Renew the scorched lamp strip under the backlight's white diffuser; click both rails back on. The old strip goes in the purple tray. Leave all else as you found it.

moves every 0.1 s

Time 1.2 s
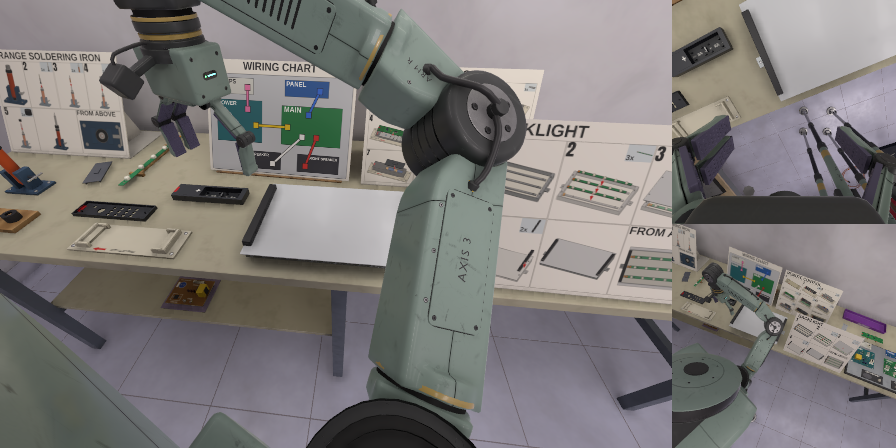C544 R457550334500600500587500451120e534531315

hold
R500498500
R500491500e500491500
R500483500e500482500
R500475500e500476500
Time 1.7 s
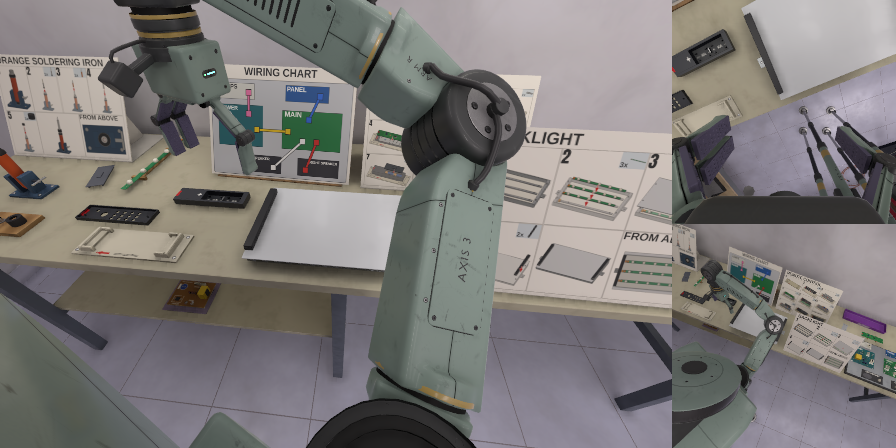C544 R457550334500600500587500451120e534532315

R500472500e498475499
R500474500e498477499
R500479500e500480500
R500480500e500479500
R500479500e500479500
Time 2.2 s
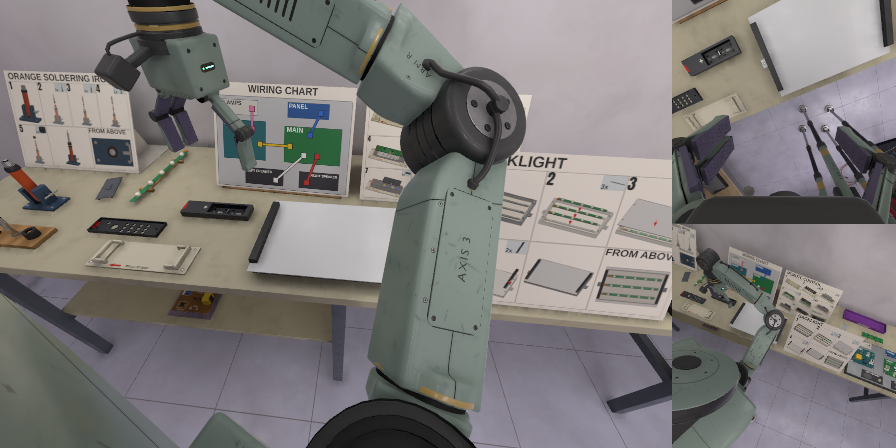C544 R457548334500600500587500451120e534530315

R500481500e500480500
R500486500e502483501
R500493500e503489501
hold
hold
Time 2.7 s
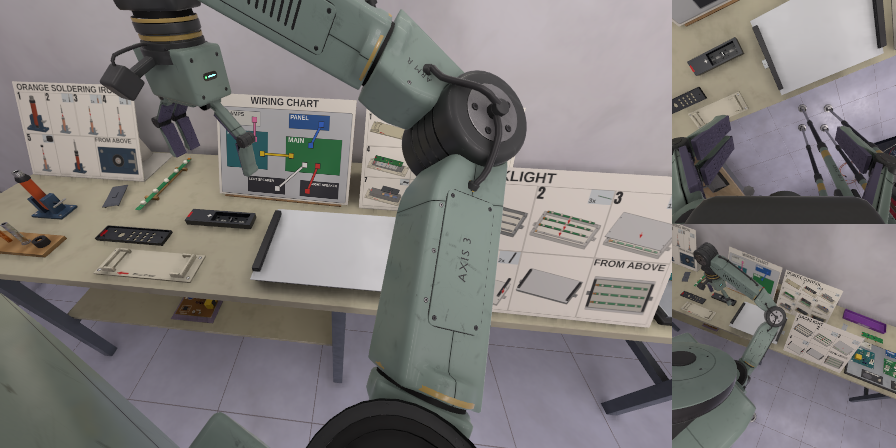C544 R457550334500600500587500451120e534531315

hold
hold
R506503501500499500460
R514508503500498500460
R526515506500497500460
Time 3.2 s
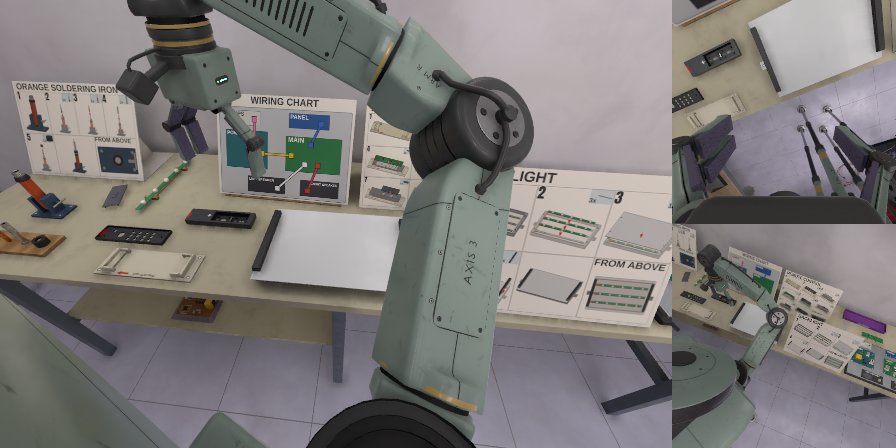C544 R461552335500600500588500453113e537533315

R536521507500495500460
R545526509500494500460e545516487
R551530511500493500460e549512479
R553530511500493499460e548507472
R553531511500493499460e545513473
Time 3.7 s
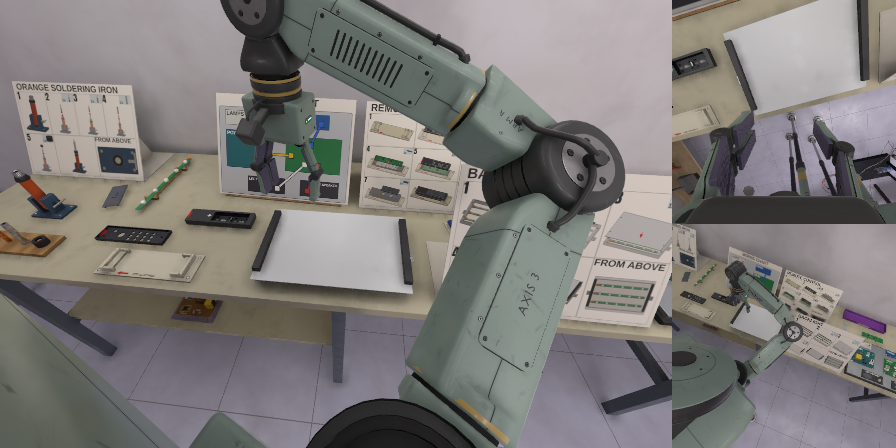C544 R485567339500600500593500463069e559540307

R553531511500493500462e542510469
R553531511499492500500e538512470
R553530510500493500500e534509467
R553530511500493500500e530514470
R553530511500493499500e527509468
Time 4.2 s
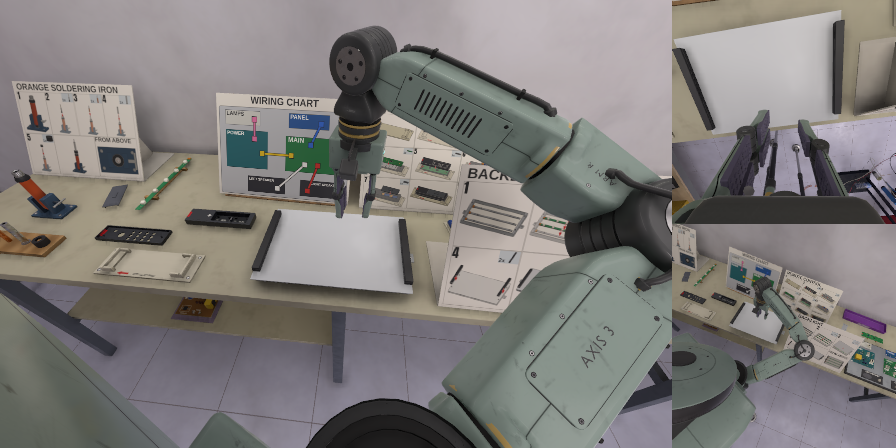C544 R512583345499600500597501476036e578547291

R552531511500493499500e523510471
R552531510500493499500e521515474
R550530510500493500500e519523479
R539527508501494500500e514515482
R527524506501496500500e508501484
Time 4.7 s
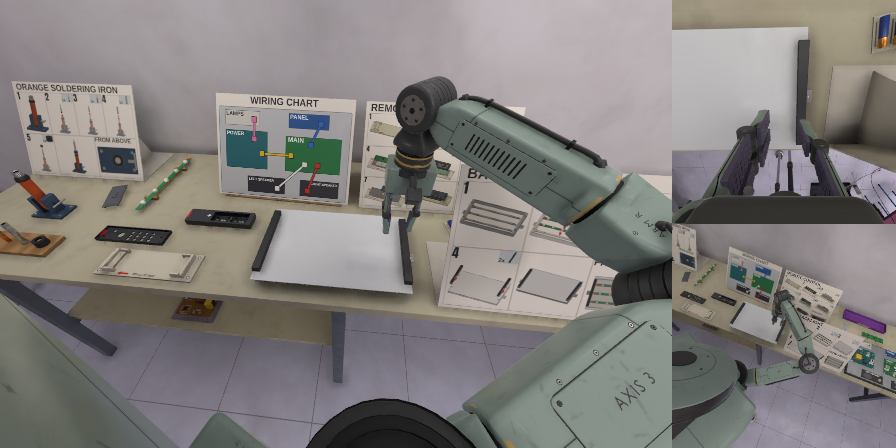C544 R536598349499600500599501488036e588555279

R514519503e503496490
R506514501
R501508501
R500503500500500499500
R499500500
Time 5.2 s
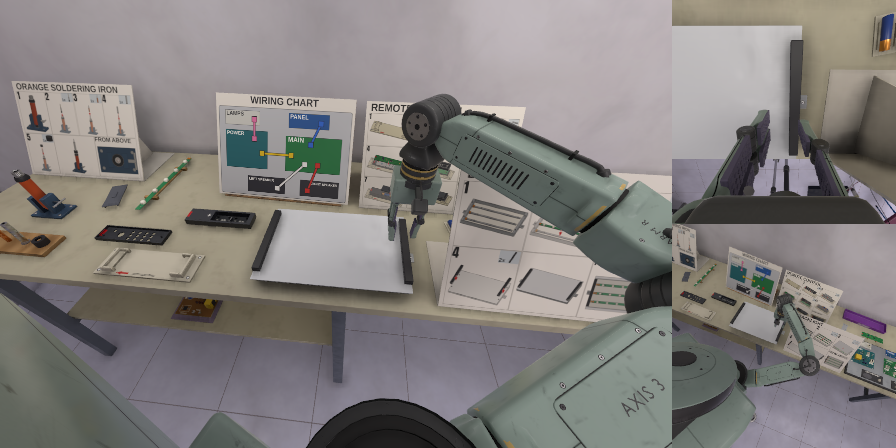C544 R539603350500600500599500488036e589555276

hold
hold
hold
R503505501
R506511502
R510519504
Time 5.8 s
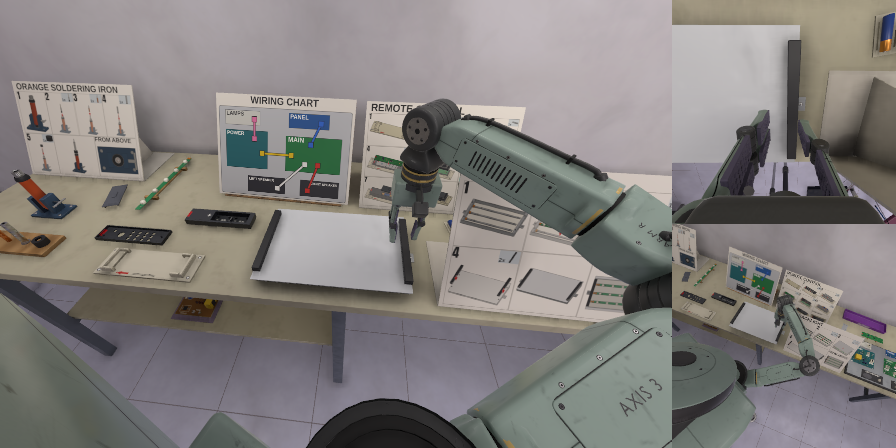C544 R540606351500600500599500488036e590556276

R512524505
R510524503
R505521501
R502516500e501505500
R501512500
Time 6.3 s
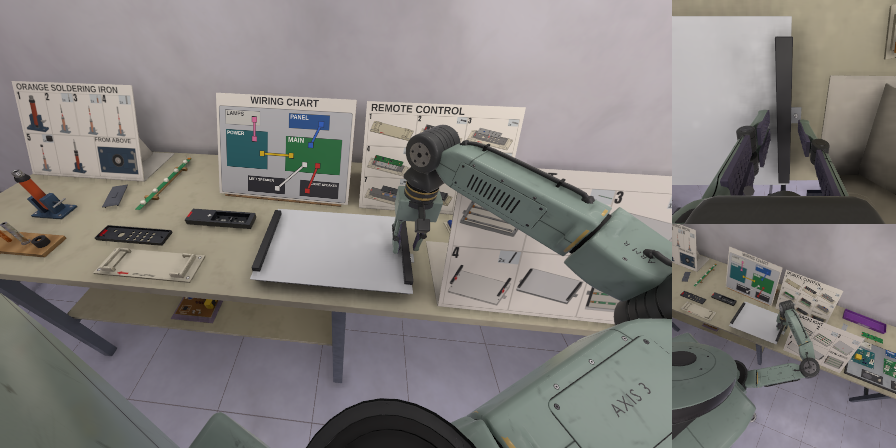C544 R544617352500600500599500488036e591562276

R500506500
hold
hold
R500500500500499500464
hold
R500500500500500500500
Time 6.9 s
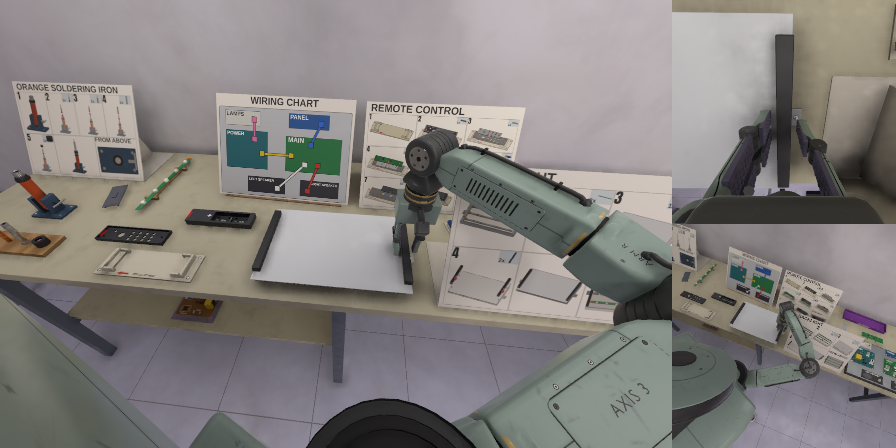C544 R544618352500600500599500489029e592563276

hold
hold
hold
hold
hold
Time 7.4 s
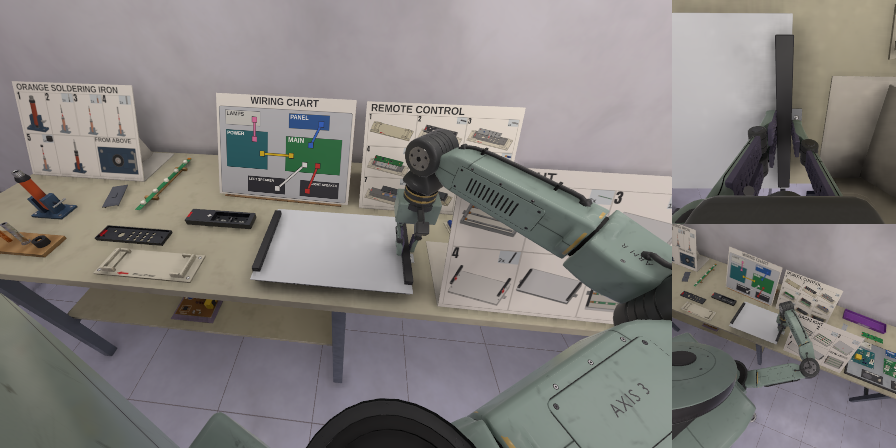C544 R544618352500600500599500489017e592563276

hold
hold
R500494500
R499488500
R496481500
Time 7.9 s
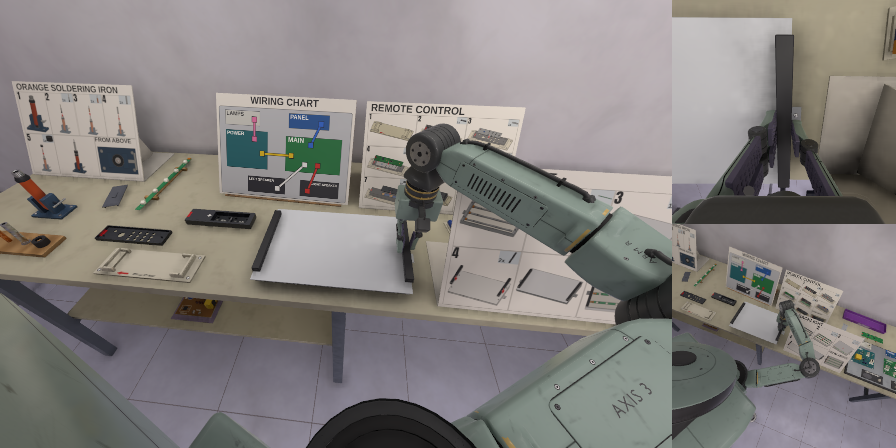C544 R544616352500600500599500489017e591562275

R490481500
R472487500e491489514
R452495499e486490524
R439500499e481492533
R435500499e478494536
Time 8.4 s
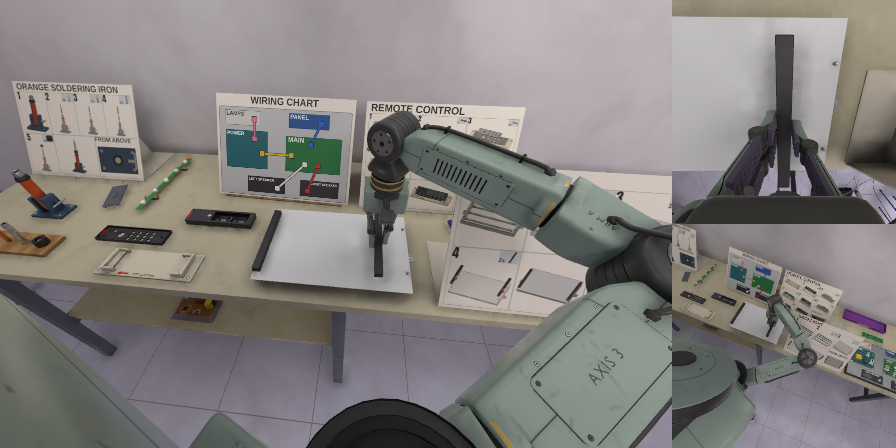C544 R523611352501600500599499489017e586557285

R434501499e474495538
R435501499e470494538
R435501499e466493538
R433500499e462494538
R435500500e459495536
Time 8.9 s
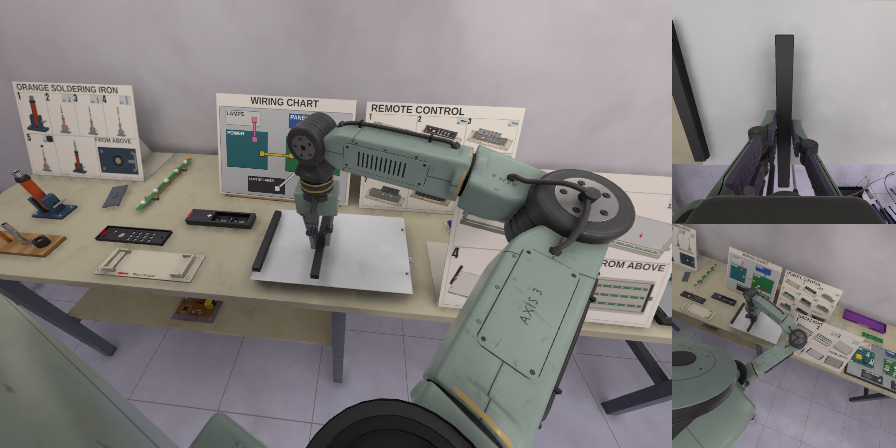C544 R489611351501600500599499489017e569554305

R434501499e454496535
R435501499e453496531
R435500499e451498528
R434500500e447499526
R435501500e445500522
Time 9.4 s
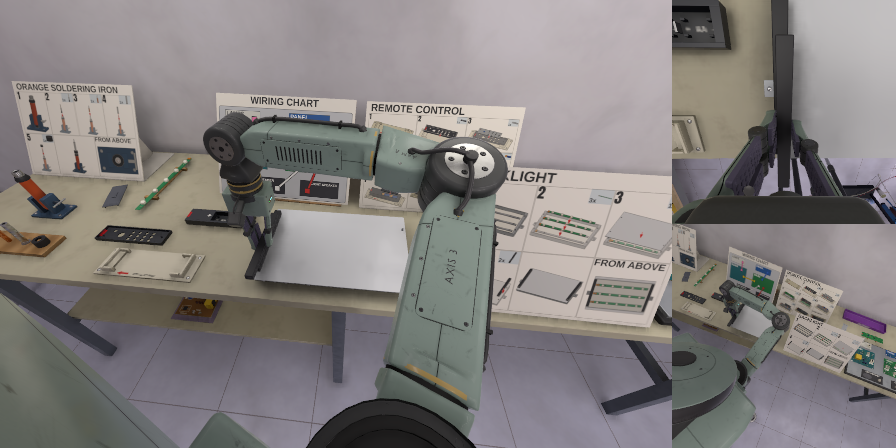C544 R458611351501600500599499489017e543552322

R435500499e444500518
R439502499e446503514
R451511500e457507510
R465522500e468513508
R482528501e486514505
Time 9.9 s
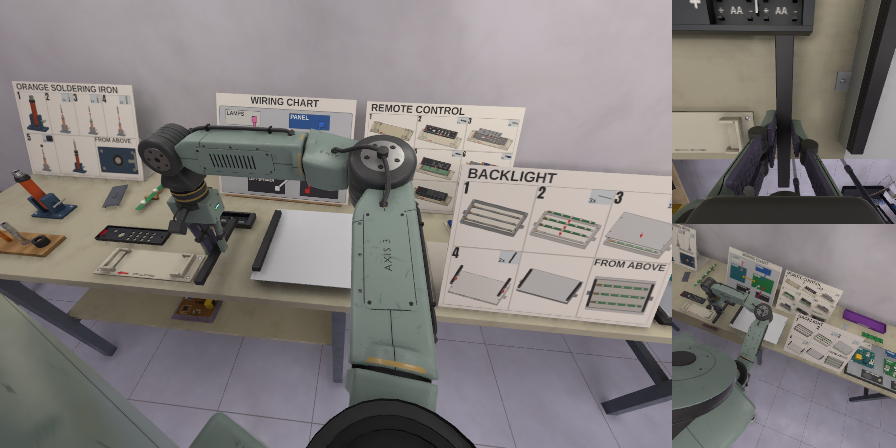C544 R430616351501600500599499489017e517554329

R495528501e496514504
R501522501e503510502
R501514501500500501519
R501506500
R501502500
